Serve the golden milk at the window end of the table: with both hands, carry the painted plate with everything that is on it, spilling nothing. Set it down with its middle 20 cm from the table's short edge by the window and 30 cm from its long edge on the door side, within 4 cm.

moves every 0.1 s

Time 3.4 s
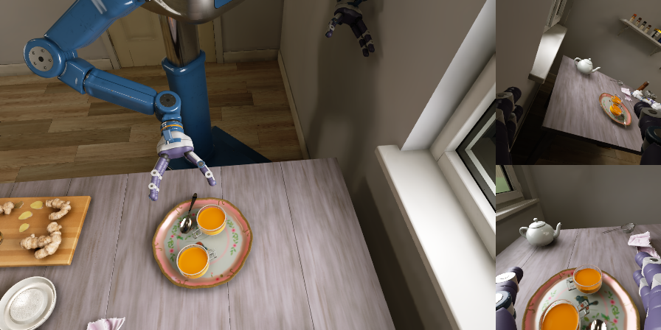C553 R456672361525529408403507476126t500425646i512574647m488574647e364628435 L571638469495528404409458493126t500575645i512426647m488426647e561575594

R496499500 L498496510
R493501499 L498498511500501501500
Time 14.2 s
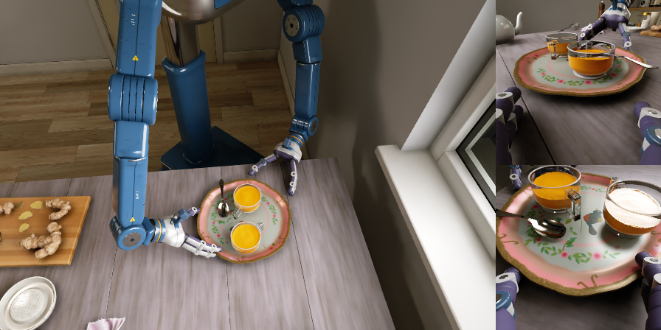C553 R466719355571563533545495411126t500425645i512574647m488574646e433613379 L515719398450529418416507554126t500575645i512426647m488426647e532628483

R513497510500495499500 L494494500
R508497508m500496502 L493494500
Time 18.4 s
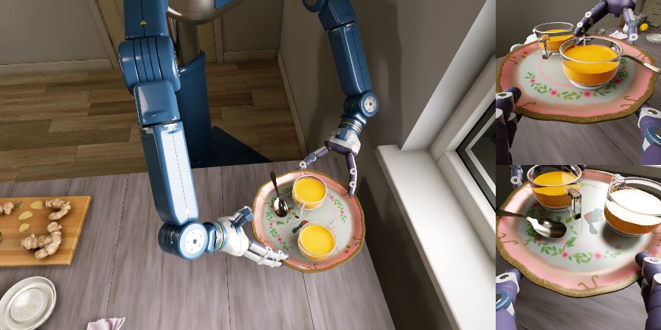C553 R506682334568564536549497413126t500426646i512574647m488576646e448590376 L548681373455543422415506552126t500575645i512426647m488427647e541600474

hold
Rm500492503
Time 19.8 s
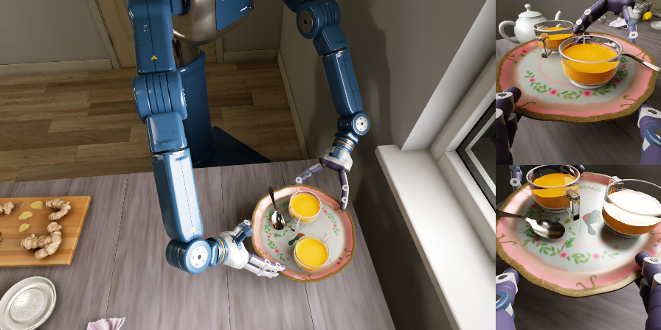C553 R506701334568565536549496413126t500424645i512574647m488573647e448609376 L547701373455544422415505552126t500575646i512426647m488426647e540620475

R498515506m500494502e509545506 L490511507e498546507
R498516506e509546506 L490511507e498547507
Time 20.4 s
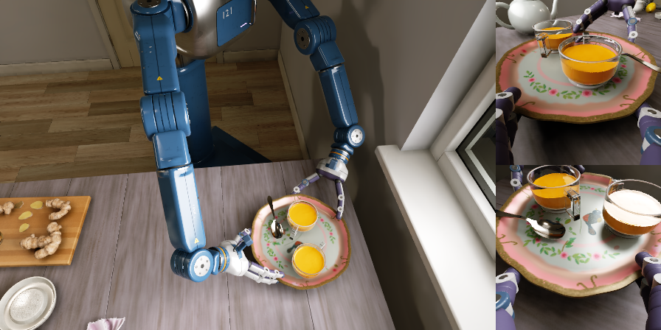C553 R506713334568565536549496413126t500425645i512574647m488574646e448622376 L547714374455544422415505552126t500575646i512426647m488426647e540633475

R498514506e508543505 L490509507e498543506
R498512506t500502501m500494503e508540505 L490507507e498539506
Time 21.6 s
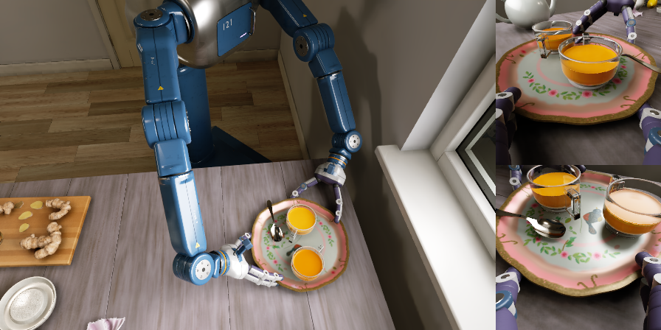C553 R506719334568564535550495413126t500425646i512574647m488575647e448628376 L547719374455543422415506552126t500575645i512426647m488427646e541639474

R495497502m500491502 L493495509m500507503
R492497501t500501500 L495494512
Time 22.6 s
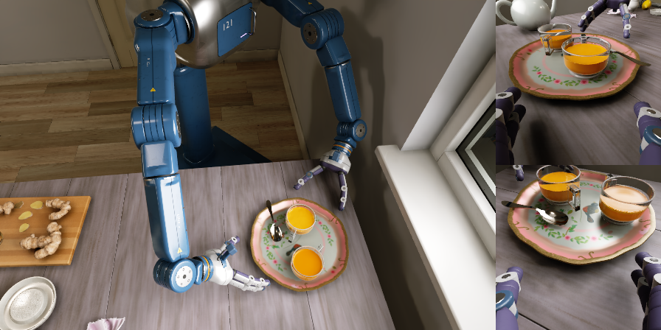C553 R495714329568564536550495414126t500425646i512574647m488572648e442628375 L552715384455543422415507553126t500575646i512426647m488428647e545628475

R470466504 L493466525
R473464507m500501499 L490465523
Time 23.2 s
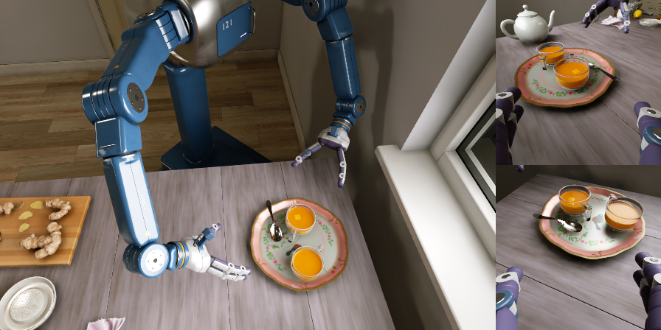C553 R485700332568564536550495414126t500425646i512574647m488574647e426611374 L549700394455543422415507553126t500575646i512426647m488426647e542606475

hold
R496497503
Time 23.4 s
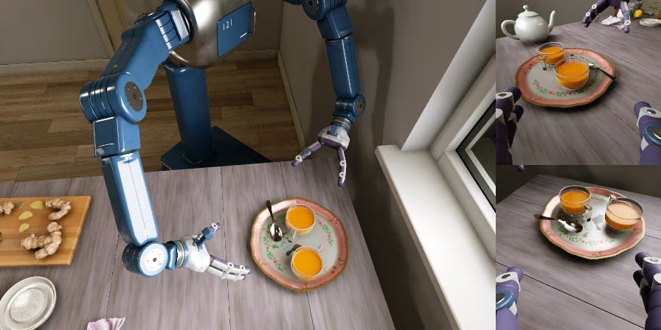C553 R484700332568564536550495414126t500425646i512574647m488574647e425610375 L549700394455543422415507553126t500575646i512426647m488426647e542605475

hold
hold
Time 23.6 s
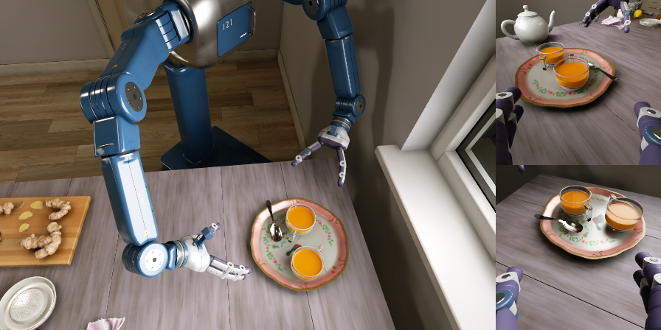C553 R484700332568564536550495414126t500425646i512574647m488574647e425610375 L549700394455543422415507553126t500575646i512426647m488426647e542605475

hold
hold
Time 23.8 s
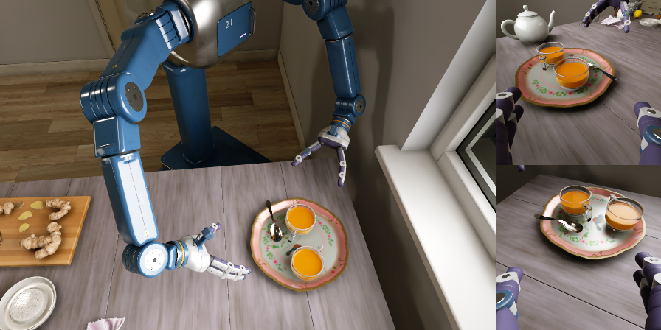C553 R484700332568564536550495414126t500425646i512574647m488574647e425611375 L549700394455543422415507553126t500575646i512426647m488426647e542605475

L496498501
hold
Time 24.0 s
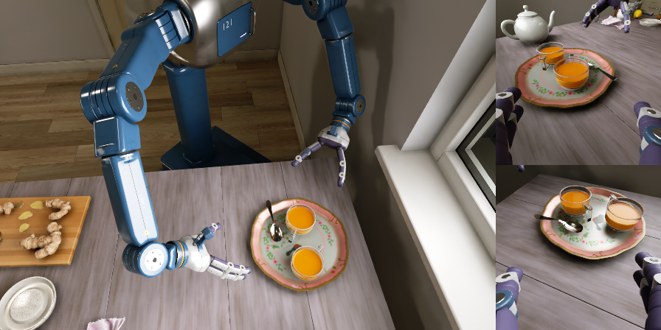C553 R484700332568564536550495414126t500425646i512574647m488574647e425611375 L548700394455543422415507553126t500575646i512426647m488426647e542605475

L496498502
hold
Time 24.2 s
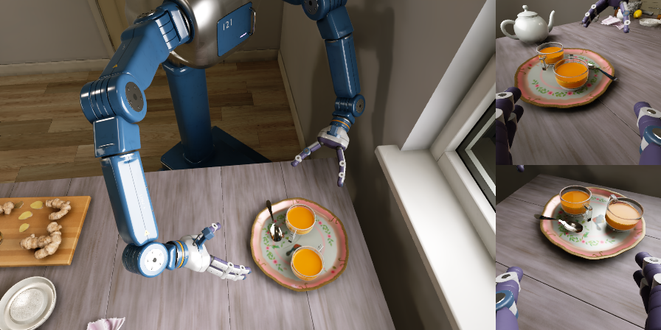C553 R484700332568564536550495414126t500425646i512574647m488574647e425611375 L548700394455543422415507553126t500575646i512426647m488426647e542605475

hold
hold
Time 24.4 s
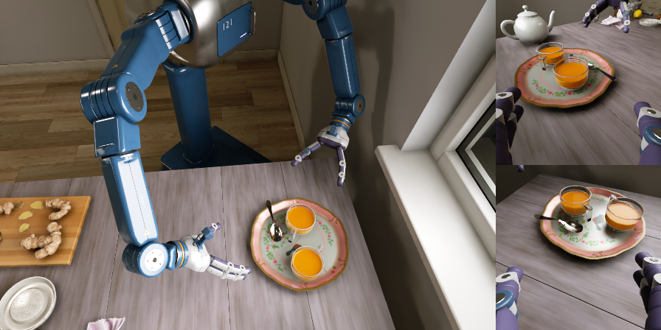C553 R484700332568564536550495414126t500425646i512574647m488574647e425611375 L548700394455543422415507553126t500575646i512426647m488426647e542605475

hold
hold
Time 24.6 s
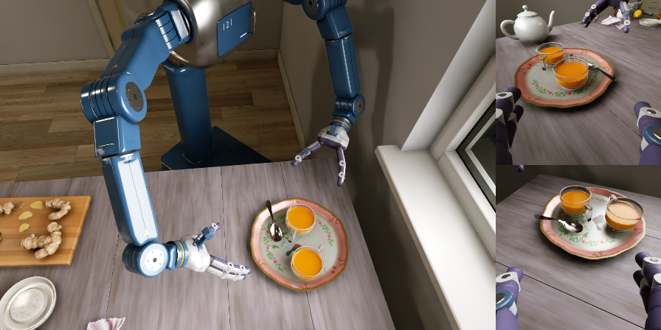C553 R484700332568564536550495414126t500425646i512574647m488574647e425611375 L548700394455543422415507553126t500575646i512426647m488426647e542605475

hold
hold
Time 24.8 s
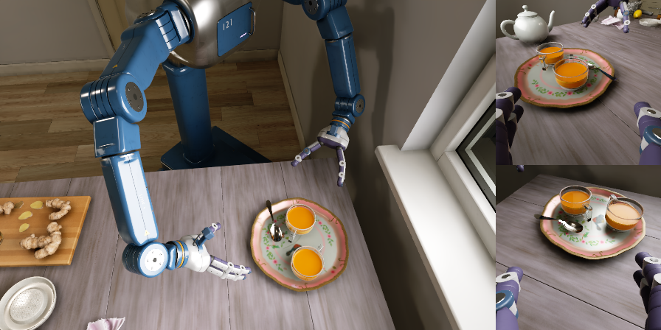C553 R484700332568564536550495414126t500425646i512574647m488574647e425611375 L548700394455543422415507553126t500575646i512426647m488426647e542605475

hold
hold
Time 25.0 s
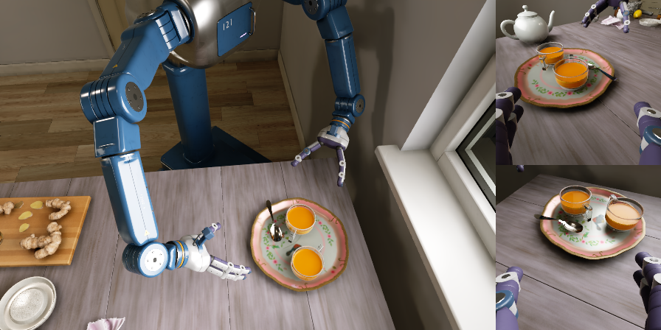C553 R484700332568564536550495414126t500425646i512574647m488574647e425611375 L548700394455543422415507553126t500575646i512426647m488426647e542605475

hold
L497498501
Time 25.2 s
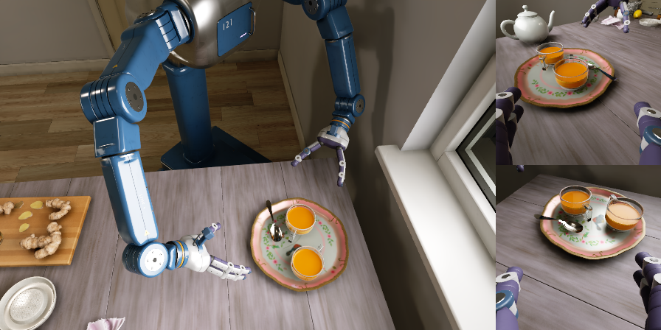C553 R484700332568564536550495414126t500425646i512574647m488574647e425611375 L548700394455543422415507553126t500575646i512426647m488426647e542605475

hold
hold
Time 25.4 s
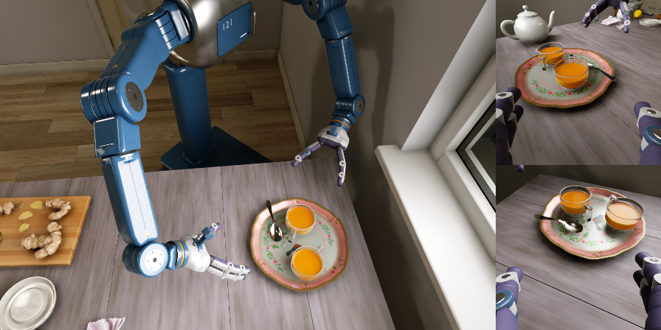C553 R484700332568564536550495414126t500425646i512574647m488574647e425611375 L548700394455543422415507553126t500575646i512426647m488426647e542605475

done
